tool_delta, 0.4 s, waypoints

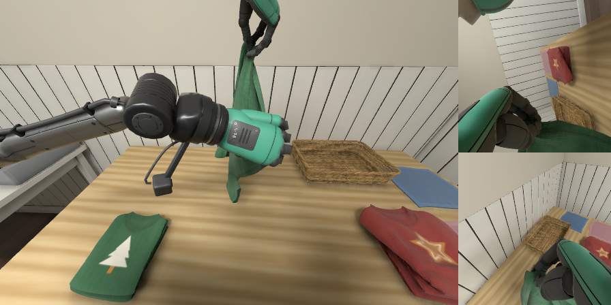R 43 -1 455, -23 82 53, 97 12 23, 0, tips 5 54 118, 18 48 122, 4 61 128, -12 49 121, -27 51 109. L 81 176 260, 45 52 73, -84 -3 54, 0, tips 16 -48 121, 19 -61 126, 3 -53 124, -13 -50 122, -27 -53 109. Base. Head 0 29. Camera 527, 0 57 82, 100 0 0

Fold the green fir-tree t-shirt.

R511470515511513502500t514517490i501490495m501485492r500500500l500500500 L500539451519508511500t503477487i501524491m501507497r500500500l500501500 B500500500
